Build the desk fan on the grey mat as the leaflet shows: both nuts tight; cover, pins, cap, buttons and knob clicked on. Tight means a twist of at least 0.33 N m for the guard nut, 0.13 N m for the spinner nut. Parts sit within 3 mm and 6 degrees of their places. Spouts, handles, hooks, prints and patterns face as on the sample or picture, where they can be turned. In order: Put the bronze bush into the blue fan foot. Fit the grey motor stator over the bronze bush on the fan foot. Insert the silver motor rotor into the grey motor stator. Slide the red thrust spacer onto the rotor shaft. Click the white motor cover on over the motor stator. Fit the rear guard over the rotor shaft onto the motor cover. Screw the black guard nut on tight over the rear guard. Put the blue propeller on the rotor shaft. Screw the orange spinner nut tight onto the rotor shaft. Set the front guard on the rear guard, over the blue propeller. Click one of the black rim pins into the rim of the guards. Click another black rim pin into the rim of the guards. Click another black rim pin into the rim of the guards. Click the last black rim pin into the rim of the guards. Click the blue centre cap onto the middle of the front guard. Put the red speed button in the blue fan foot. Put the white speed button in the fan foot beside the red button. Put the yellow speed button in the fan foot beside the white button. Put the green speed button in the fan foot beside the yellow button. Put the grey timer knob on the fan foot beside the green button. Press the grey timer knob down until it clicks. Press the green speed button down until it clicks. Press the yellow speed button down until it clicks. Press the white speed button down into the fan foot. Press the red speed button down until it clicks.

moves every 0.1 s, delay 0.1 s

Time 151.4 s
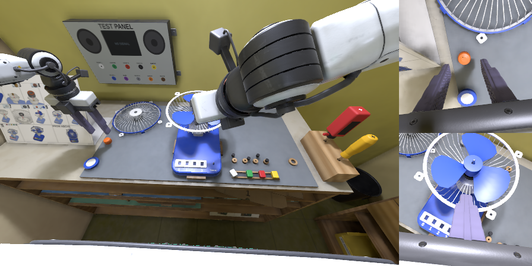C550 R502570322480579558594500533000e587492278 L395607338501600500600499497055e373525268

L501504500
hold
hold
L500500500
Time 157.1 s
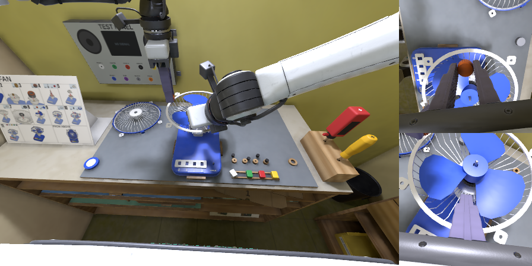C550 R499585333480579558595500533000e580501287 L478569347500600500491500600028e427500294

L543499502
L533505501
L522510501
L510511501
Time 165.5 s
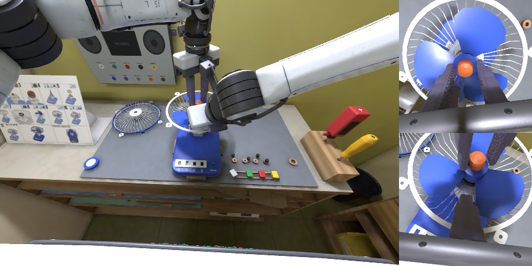C550 R499585333480579558594500533000e581500287 L496578348500600500563500578040e439509300

L500500500500449501500
L500500500500449501500
L500500500500448500500
L500499500500450500500
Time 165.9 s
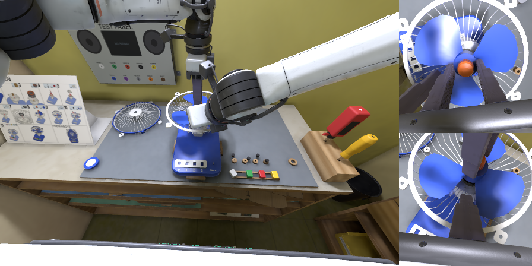C550 R499585333480579558594500533000e581500287 L496578348500600500489500599040e441505298

L500500500500460500500
L500500500500471500500e504492496
L500500500500481500500e509487493
L500500500500491500500
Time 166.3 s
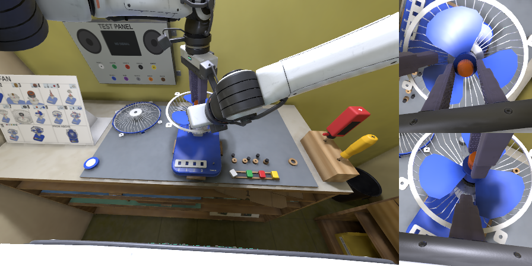C550 R499585333480579558595500533000e581500287 L496578348500600500444500583040e443502296

hold
hold
L500500500500500500460
hold
hold
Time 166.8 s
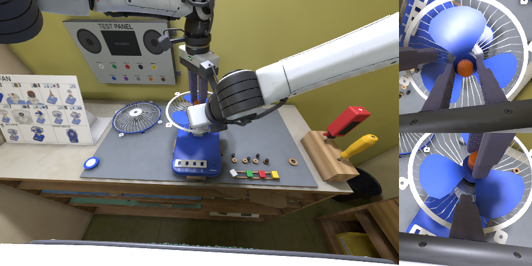C550 R499585333480579558594500533000e581500287 L496578348500600500442500581040e444501296

hold
hold
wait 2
L500501500
L500502500500502500500
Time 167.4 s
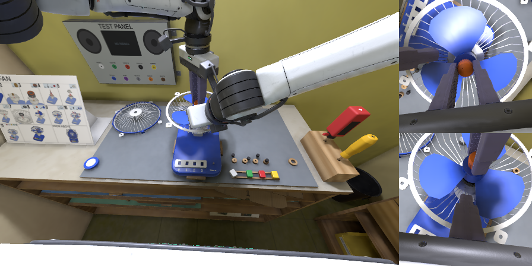C550 R499585333480579558594500533000e581500287 L496578348500600500442500581028e444501296

L500502500500514500500
L500502500500529500500
L499502500500541500500
L499502500500548500500
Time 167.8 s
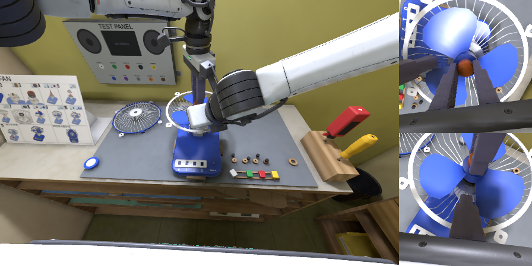C550 R499585333480579558595500533000e581500287 L496578348500600500478500597028e442503296

L500502500499552500500
L500502500499553500500
L500502500500552500500e497505502
L500502500500552499500
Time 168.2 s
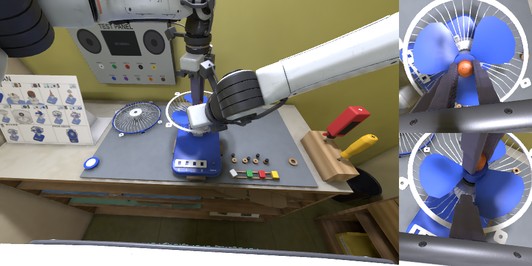C550 R499585333480579558594500533000e581500287 L496578348500600500553500585028e441506298

L500502500500552500500
L500502500500552500500
L499502500499553500500
L499502500499553500500
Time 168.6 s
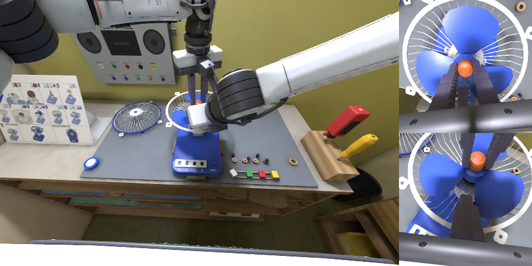C550 R499585333480579558594500533000e581500287 L496577348499600500598501522028e440508299

L500502500500552500500
L500502500500552500500
L499502500499552500500
L499502500499552500500e499504502
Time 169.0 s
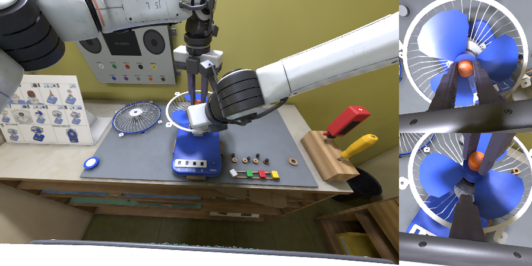C550 R499585333480579558594500533000e581500287 L496578348500600500584500446028e439511300

L499502500499553500500
L500501500499552500500
L500501500499552500500
L499501500500552500500
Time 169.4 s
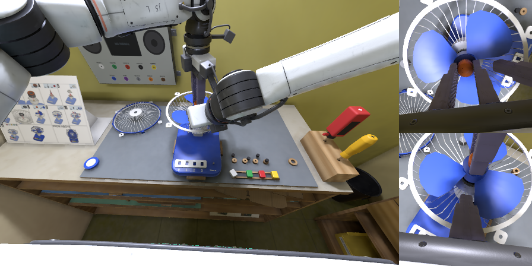C550 R499585333480579558595500533000e581500287 L496578349500600500520500402028e438514301

L499501499500552500500
L500501499499552500500
L500501500499551500500
L500501500499551500500
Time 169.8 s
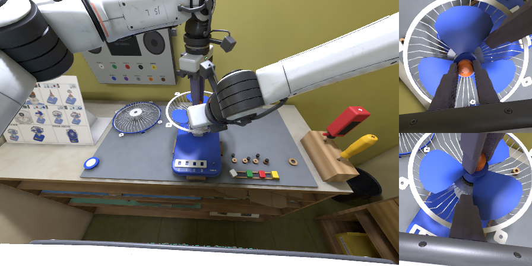C550 R499585333480579558594500533000e581500287 L496578348500600500445500417028e437516302

L500501500500552500500
L500501499500552500500e500502501
L500501500500552500500
L500501500499552500500
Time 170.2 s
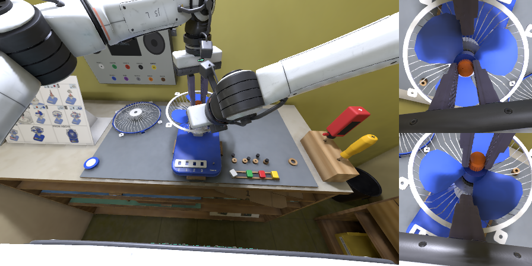C550 R499585333480579558594500533000e581500287 L496578348500600500402500481028e437517302

L500501500499551500500
L500501500500550500500
L500501499500544500500
L500501500500535500500
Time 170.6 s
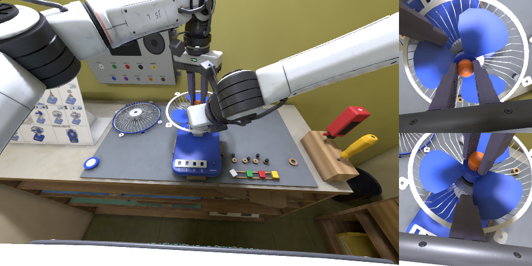C550 R499585333480579558594500533000e581500287 L496578348500600500415500552028e437519303

L500501500500520500500
hold
L500501500500501500500
hold
